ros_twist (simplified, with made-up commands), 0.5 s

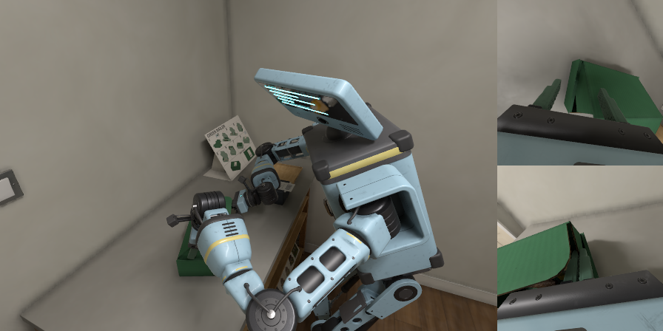R 514 -87 119, 93 4 -36, 1 -100 -9, 2. L 545 170 165, 37 -25 -89, 8 -95 29, 70. Base. Camera 304 798 754, 9 -89 -44, -100 -9 -2

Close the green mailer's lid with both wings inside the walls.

right_twist: {linear: {x: 0.000, y: 0.000, z: 0.000}, angular: {x: 0.00, y: 0.00, z: 0.00}}
right_gripper: {position: 0.000}
left_twist: {linear: {x: 0.043, y: -0.074, z: -0.082}, angular: {x: -0.74, y: 0.40, z: -0.24}}
left_gripper: {position: 0.070}
cmd_vel: {linear: {x: 0.000, y: 0.000}, angular: {z: 0.000}}
